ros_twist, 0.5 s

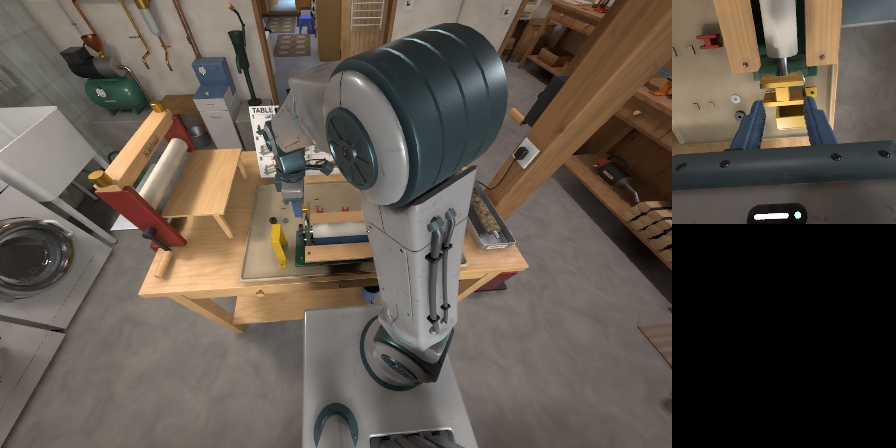R 420 222 250, 0 1 -100, -100 0 0, 39. Base. Camera -3 145 741, 59 -4 -81, -7 -100 0

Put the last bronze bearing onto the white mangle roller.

twist: {linear: {x: 0.001, y: 0.002, z: -0.020}, angular: {x: 0.00, y: 0.00, z: 0.00}}
gripper: {position: 0.029}
cmd_vel: {linear: {x: 0.000, y: 0.000}, angular: {z: 0.000}}
